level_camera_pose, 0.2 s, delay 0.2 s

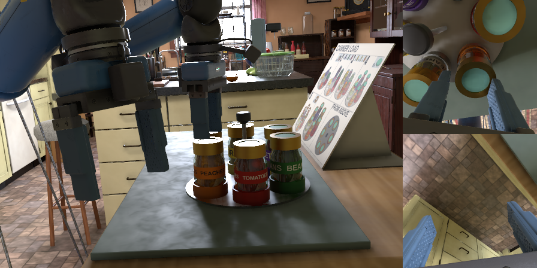R -93 132 446, 11 99 -9, 59 0 81, 94. L 2 152 771, -1 100 0, -39 0 -92, 50. Base. Camera 290, -1 20 98, 100 7 0
R477533362511599491559500581094 L500538443499600500461500408050 B500500500

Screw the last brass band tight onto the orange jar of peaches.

R476533362512599491559500581094 L497532467501600497515497401094 B499500500
